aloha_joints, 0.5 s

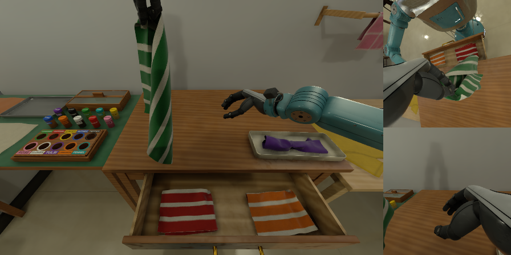R joints 89 57 -79 111 59 -33 86, 588 -122 1018, 13 75 -65, 99 -8 11, 39, tips 15 20 124, 21 73 125, 4 74 125. L joints 140 2 -89 31 120 -115 -107, 545 99 1284, 55 15 -82, 65 55 53, 0, tips 15 -45 124, 22 -52 126, 3 -45 125. Torso joints 246. Base. Head 0 42. Camera 177 0 1307, 74 0 -67, 0 -100 0
[2.442, 0.036, -1.553, 0.537, 2.094, -2.003, -1.872, 0.00, 0.015, -0.045, 0.124, 0.022, -0.052, 0.126, 0.003, -0.045, 0.125, 1.546, 0.987, -1.385, 1.931, 1.035, -0.580, 1.499, 0.40, 0.015, 0.020, 0.124, 0.021, 0.073, 0.125, 0.004, 0.074, 0.125, 0.246, 0.000, 0.000, 0.000, 0.001, 0.734]

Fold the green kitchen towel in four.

[2.422, 0.089, -1.496, 0.582, 2.137, -1.889, -1.632, 0.00, 0.019, -0.074, 0.110, 0.019, -0.031, 0.116, 0.006, -0.037, 0.119, 1.462, 1.042, -1.323, 2.041, 0.839, -0.631, 1.726, 0.40, 0.015, 0.020, 0.124, 0.021, 0.073, 0.125, 0.004, 0.073, 0.125, 0.246, 0.000, 0.000, 0.000, 0.001, 0.735]
